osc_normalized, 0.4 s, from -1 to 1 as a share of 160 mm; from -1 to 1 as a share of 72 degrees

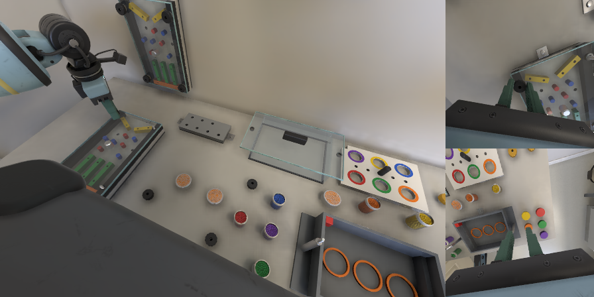R 373 -366 182, 0 0 -100, 0 -100 0, 26. L 459 498 54, 0 0 -100, -57 -82 0, 25. Base. Camera 210 30 429, 55 24 -80, 40 -91 0

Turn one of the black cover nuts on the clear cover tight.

[0.000, 0.000, 0.000, 0.000, 0.000, 0.000, 0.53, 0.001, -0.001, -0.002, 0.004, 0.001, -0.668, 0.72, 0.000, 0.000, 0.000]
